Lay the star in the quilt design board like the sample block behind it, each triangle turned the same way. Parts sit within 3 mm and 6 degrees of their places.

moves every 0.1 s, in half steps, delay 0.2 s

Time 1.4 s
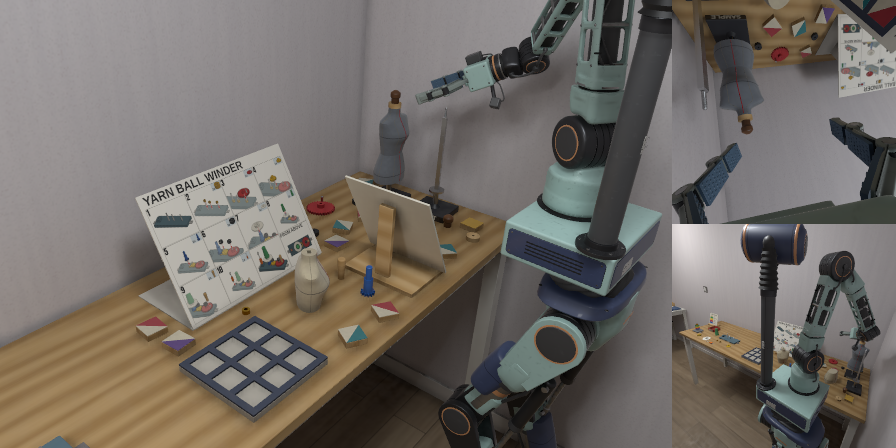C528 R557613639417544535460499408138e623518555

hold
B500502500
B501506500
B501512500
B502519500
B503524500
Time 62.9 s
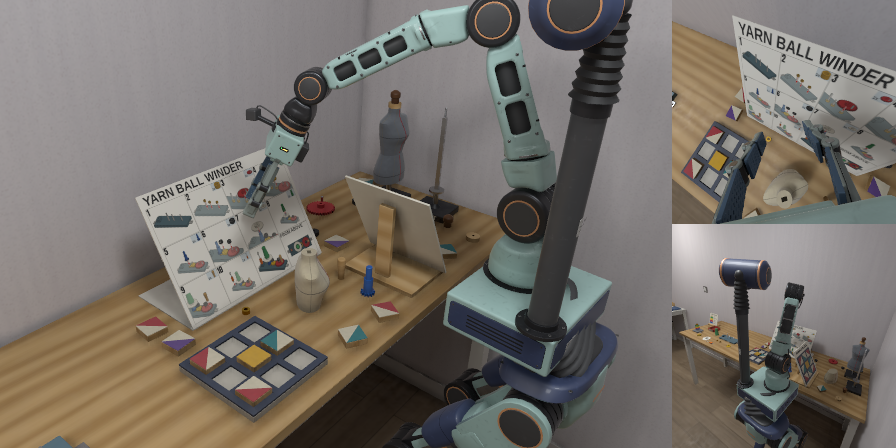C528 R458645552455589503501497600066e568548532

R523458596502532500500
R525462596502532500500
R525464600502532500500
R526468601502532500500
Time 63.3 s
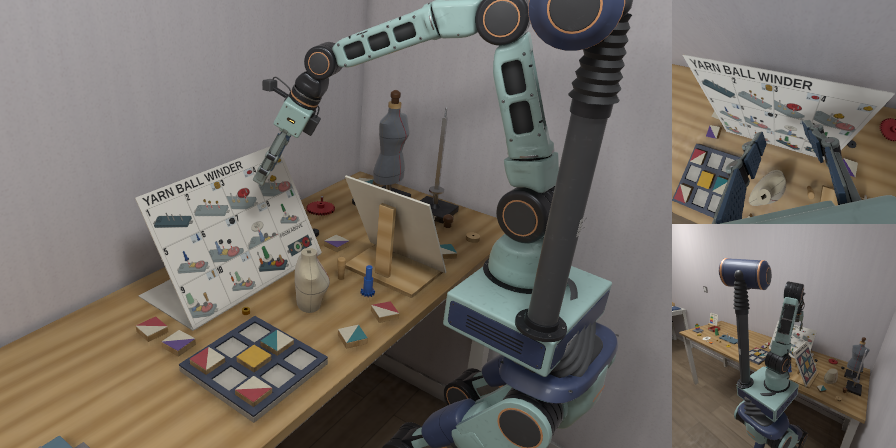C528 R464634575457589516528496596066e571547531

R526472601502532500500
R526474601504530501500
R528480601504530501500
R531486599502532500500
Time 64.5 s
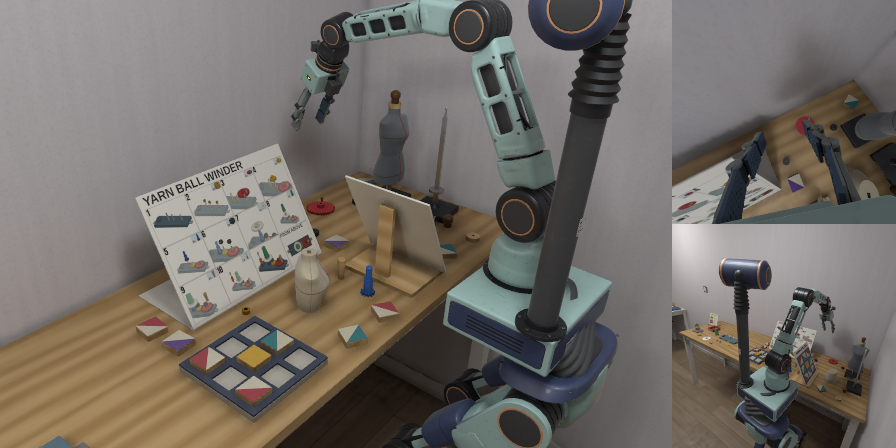C528 R486632638477587543583494556066e564555548

R543552583504532499500
R544554579504530499500
R544560575502530500500
R548560573502530500500
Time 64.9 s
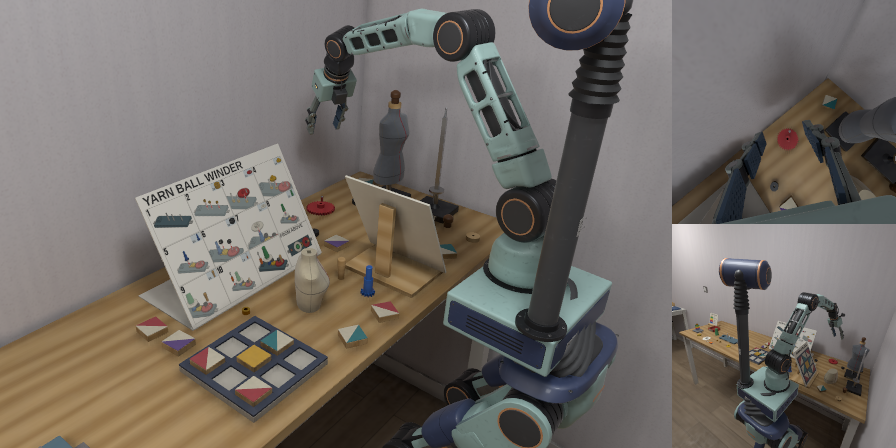C528 R497645658490587548594493532066e558562557

R547562571502530498500
R545564569502530498500
R547568569502532498500
R547570567502530500500
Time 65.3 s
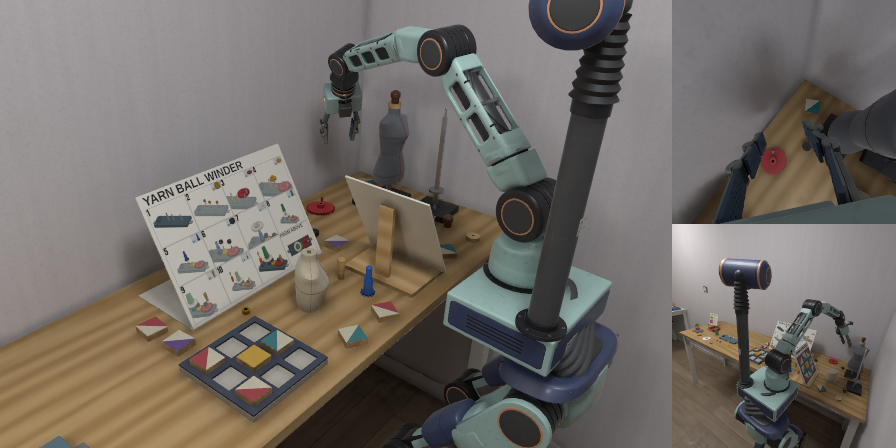C528 R506657672501587550599492513066e552573566

R546568563504528501500
R544568559504528499500
R536564549502526498500
R532560543502522498500
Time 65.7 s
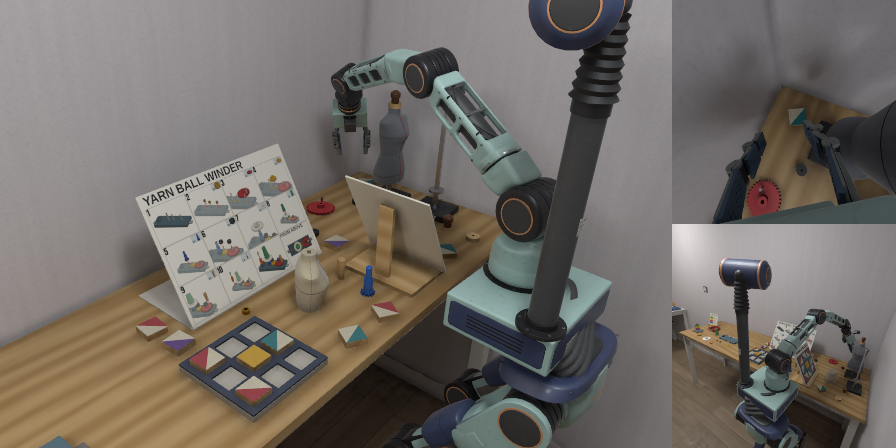C528 R517673686513586549599491490066e547588576

R529554536502520500500
R526550532502518500500
R519544525500514500500
R514540516500512498500
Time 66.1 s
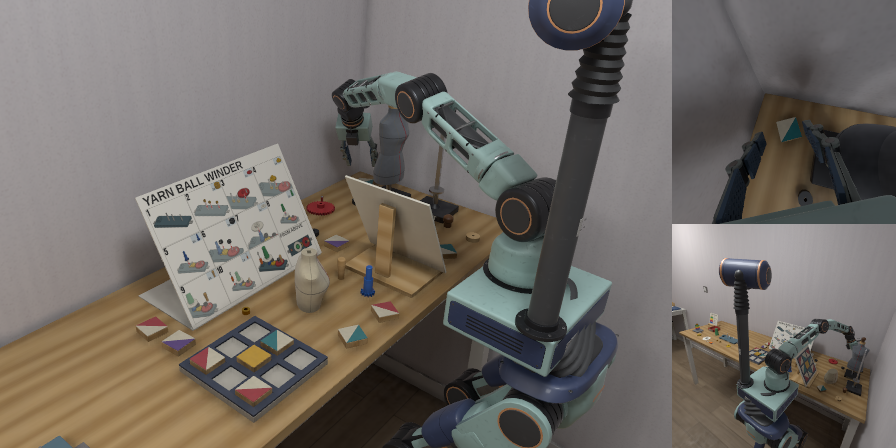C528 R524686695522586547596491473066e546604584

R511532512502510500500
R505528507502506500500
R501518504
R500512502500502500500
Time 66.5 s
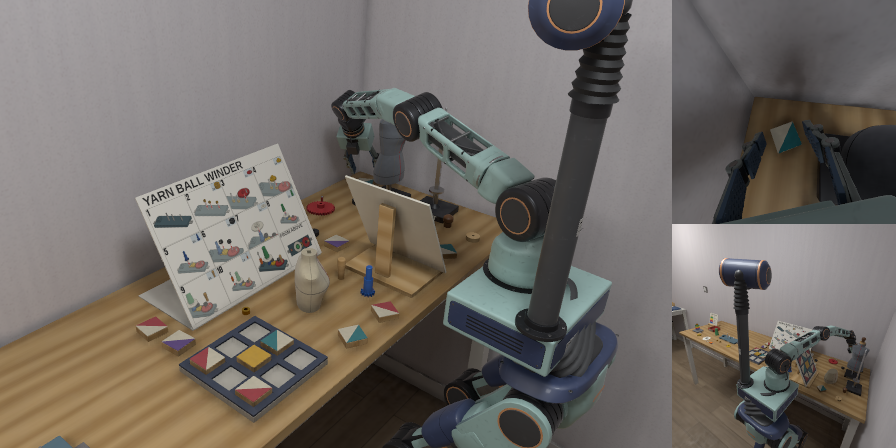C528 R526693697525585546594491467066e546614587

hold
R500500500500500500500
hold
hold
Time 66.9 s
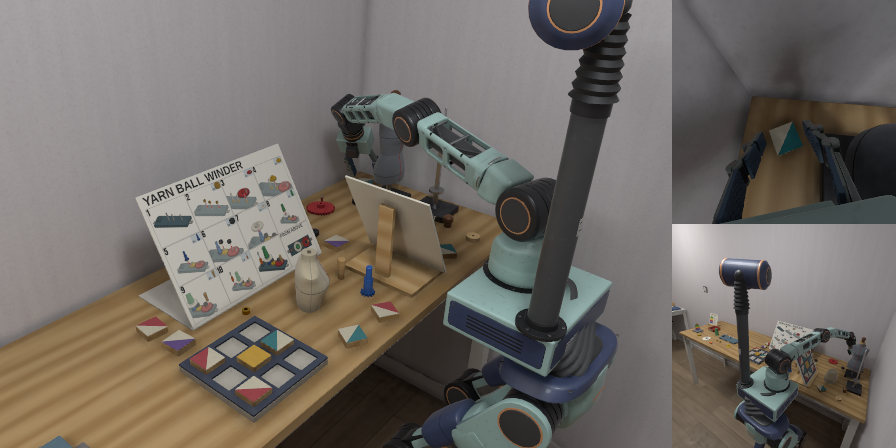C528 R526694697525585546594490466066e546616588

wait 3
R500506500500500500495
R500514500
R500522502500498500500
R500524502
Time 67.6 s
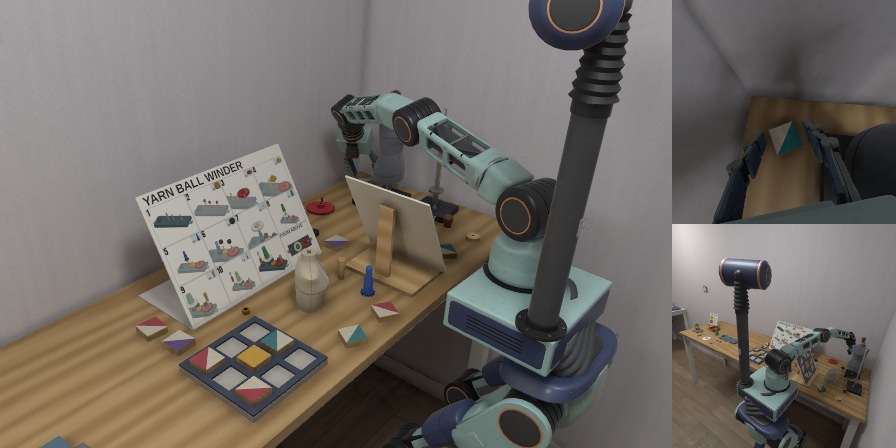C528 R526695697525585546594490466061e546617588

R500520500
R500512500500500500477
hold
R500500500
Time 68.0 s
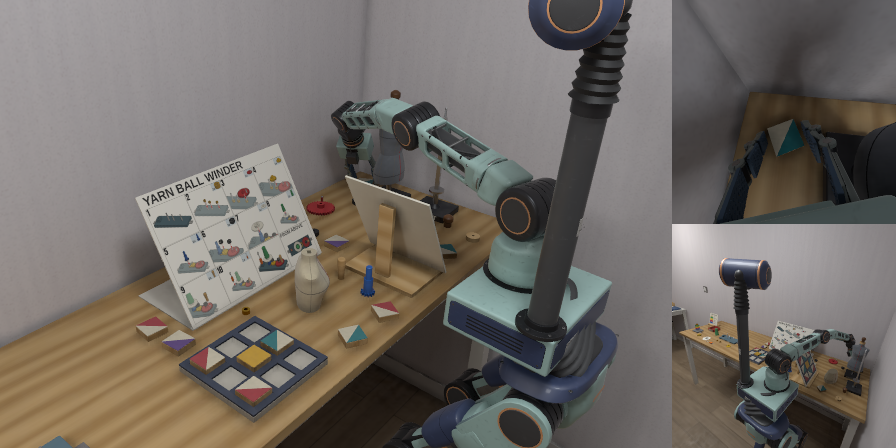C528 R526699697525585546594490467055e546619588

hold
hold
R500494500500500500490
R500488500
